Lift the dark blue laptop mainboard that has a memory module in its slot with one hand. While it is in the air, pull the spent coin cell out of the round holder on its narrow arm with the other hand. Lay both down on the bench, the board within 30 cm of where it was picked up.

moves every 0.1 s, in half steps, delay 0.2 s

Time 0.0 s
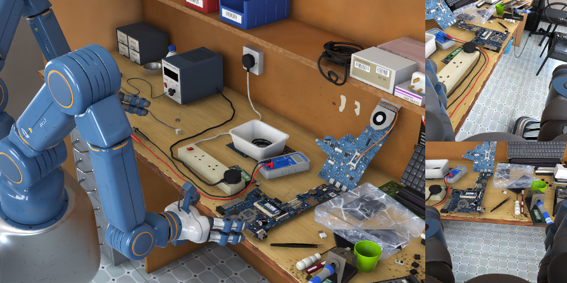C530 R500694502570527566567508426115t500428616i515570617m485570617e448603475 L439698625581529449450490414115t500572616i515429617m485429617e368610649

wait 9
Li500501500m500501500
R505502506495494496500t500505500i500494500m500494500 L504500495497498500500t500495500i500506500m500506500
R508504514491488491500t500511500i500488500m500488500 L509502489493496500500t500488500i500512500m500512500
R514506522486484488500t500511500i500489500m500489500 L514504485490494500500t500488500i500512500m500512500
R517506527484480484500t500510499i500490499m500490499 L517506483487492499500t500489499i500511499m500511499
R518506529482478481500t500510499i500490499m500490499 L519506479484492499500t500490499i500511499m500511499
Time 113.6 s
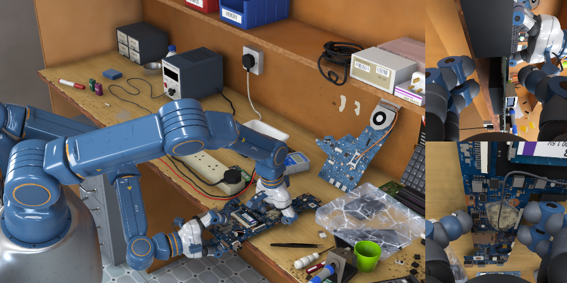C530 R540746572513598515440495580047t500465608i515536610m485534609e485651519 L503750558593500537500400499044t500535616i515468617m485469618e427712600

R524502520t500502500i501497499m500499500
R535502529
R542502534500498500500i500497499
R542502534t500502500i499497499m500499500
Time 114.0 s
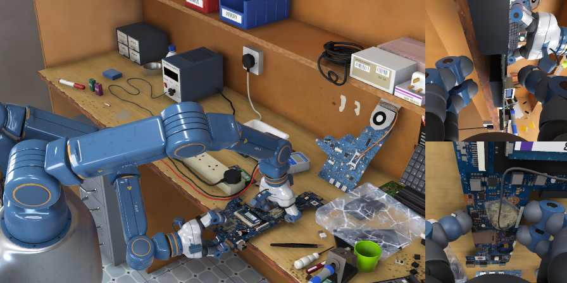C530 R544746575512598516440495580047t500465607i516535610m485533609e486656523 L503750558593500537500400499044t500535616i515468617m485468618e427712600

R538502532
R530502525
R523504518t500501500
Ri499498500m500501500
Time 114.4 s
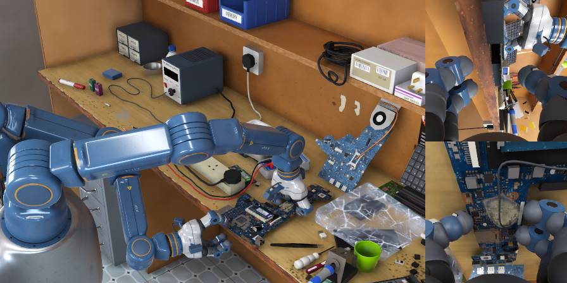C530 R552746582512598515440495580045t500466607i516535609m485532609e487666531 L503750558593500537500400499044t500535616i515467617m485467618e427712600

R504502502t500500501i499499500
hold
R501504502500498500500
hold
hold
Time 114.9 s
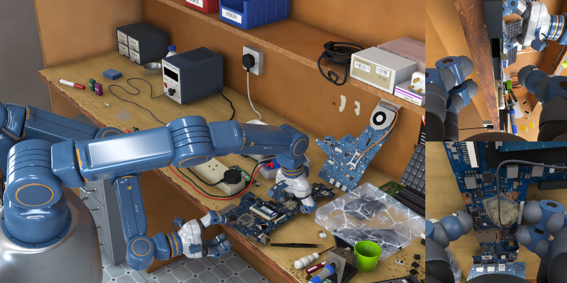C530 R554746583512598516440495580046t500465608i516535609m485533609e487668533 L503750558593500537500400499044t500535616i515467617m485467618e427712600

hold
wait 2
L502500499
hold
hold
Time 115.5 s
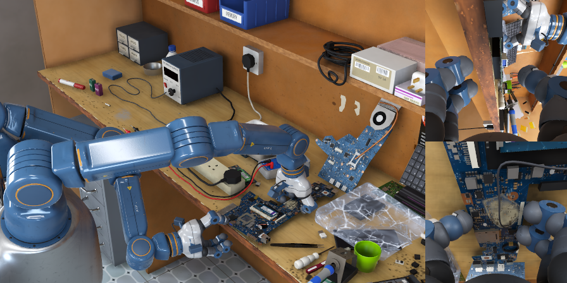C530 R554746583512598516439495579047t500465608i515535609m485533609e487668533 L503750558593500537500400499044t500535616i515467617m485467618e427712600

hold
Ri500499500 L497486500
R499500498i500499500 L493472497
R499482498t500499500i500501501m500501500 L493462497
R499460498t500498500i500502501m500502501 L493454497
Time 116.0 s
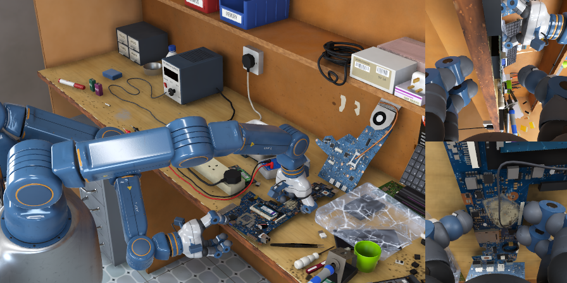C530 R554746583512598516439495579047t500465608i515535609m485533609e487668533 L503748558593500537500400499044t500535616i515467617m485467618e428710601

R494434499502500496500t500497501i500503502m500503502 L493448497
R486420495504500492500t500496502i500503502m500504503 L494444499
R476420488506500488500t500493505i499507505m500507505e486412446 L496446498e503484515
R467426482507500485500i499505503 L499450498e501490514
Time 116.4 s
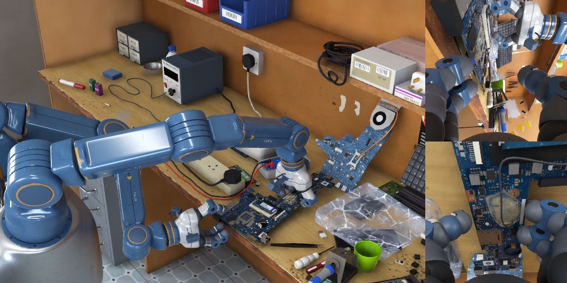C530 R553736583514598516439496579050t500463609i516537611m485535610e486657529 L502738557593500537501400500044t500535616i515467617m485467618e429705605

R464434481507500485500 L499456498e501490512
R465444486507500485500t500498501 L499460498e501490509
R472456488506500488500 L500466500e500494507
R479464488506500491500m500501500 L500472500e500492507
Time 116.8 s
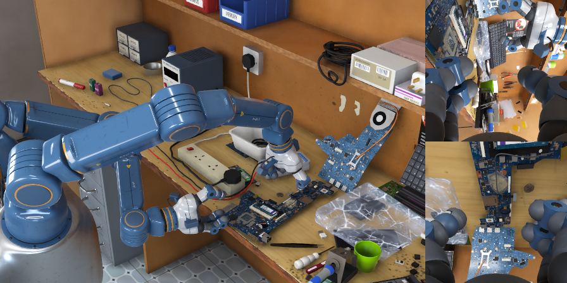C530 R546721579525595521439498579062t500457613i515542614m485541614e480638518 L501728557593500537501400500044t500535616i515467617m485467618e430703607

R488478494 L498484501e500498503
hold
R498500501500500500500 L500500500
hold
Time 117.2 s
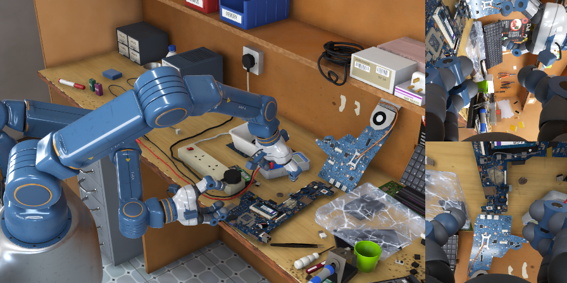C530 R542714577530592524439499579063t500457613i515542614m485542614e476632515 L501723557593500537501400499044t500535616i515467617m485467618e429702608

hold
hold
hold
hold
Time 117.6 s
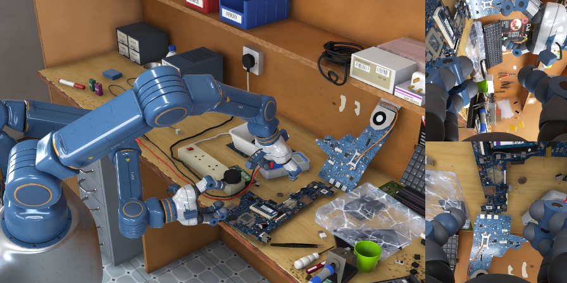C530 R542714577530592524439499579063t500457613i515542614m485542614e476631515 L501723557593500537500400499044t500535616i515467617m485467618e429702608

hold
hold
hold
hold
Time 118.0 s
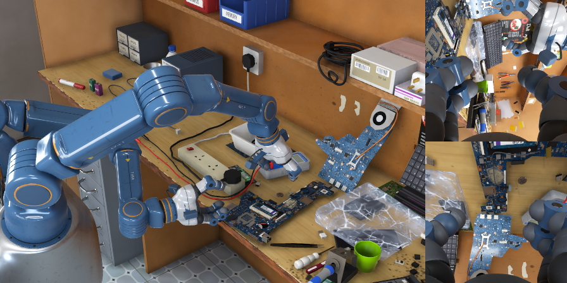C530 R542714577530592524439499579063t500457613i515542614m485542614e476631515 L501723557593500537500400499044t500535616i515467617m485467618e429702608

hold
hold
hold
hold
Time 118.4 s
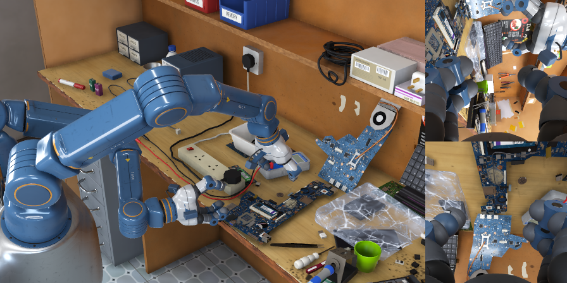C530 R542714578530592524439499579063t500457613i515542614m485542614e476631515 L501723557593500537500400499044t500535616i515467617m485467618e429702608

done
